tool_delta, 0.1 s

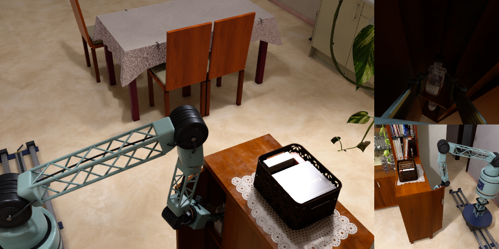R 143 1553 1233, 58 61 55, 69 -1 -72, 54. Camera 2344, 0 63 77, 100 0 0

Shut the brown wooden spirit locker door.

R465502460501501500489
